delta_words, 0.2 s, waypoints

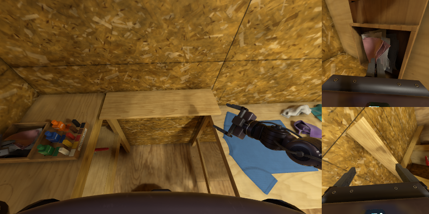R 296 502 340, -42 50 76, -51 56 -65, 110. L -686 553 227, -25 77 58, -9 58 -81, 3. Base. Head 0 52. Camera 1636, 0 78 62, 100 0 0

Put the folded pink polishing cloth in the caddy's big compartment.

R tipaway 0 L left 4 down 11 near 9 tipaway 1 tipright 1 close 3 B500500500 E500500
